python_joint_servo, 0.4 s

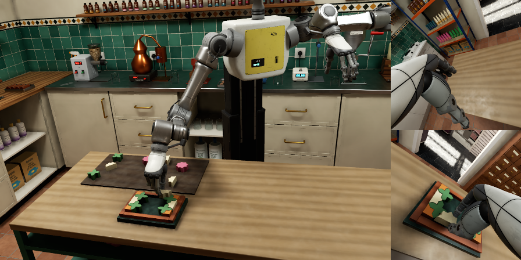R joints 0 33 20 95 17 -72 26, 492 -669 905, 0 0 -100, 78 -63 0, 6, tips 16 35 134, 18 64 136, 7 48 68, -11 47 60. L joints 89 49 -67 132 64 -97 98, 565 46 1263, 0 0 -100, -100 0 0, 104, tips 9 10 133, 25 -112 135, 6 -113 135, -11 -113 131. Torso joints 857. Base. Camera 1588 -875 1631, -87 29 -40, 34 94 -7
right.servo_j([0.006, 0.582, 0.347, 1.663, 0.293, -1.252, 0.449])
right.gripper.move(0.006)
right.move_thumb(0.016, 0.035, 0.134)
right.move_index(0.018, 0.064, 0.136)
right.move_middle(0.007, 0.048, 0.068)
right.move_ring(-0.011, 0.047, 0.060)
left.servo_j([1.545, 0.862, -1.172, 2.295, 1.121, -1.688, 1.717])
left.gripper.move(0.104)
left.move_thumb(0.009, 0.010, 0.133)
left.move_index(0.025, -0.112, 0.135)
left.move_middle(0.006, -0.113, 0.135)
left.move_ring(-0.011, -0.113, 0.131)
torso.move(0.857)
base.move(0.000, 0.000, 0.000)

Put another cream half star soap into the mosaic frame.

right.servo_j([0.008, 0.575, 0.341, 1.642, 0.285, -1.230, 0.447])
right.gripper.move(0.000)
right.move_thumb(0.018, 0.052, 0.128)
right.move_index(0.020, 0.048, 0.130)
right.move_ring(-0.011, 0.046, 0.060)
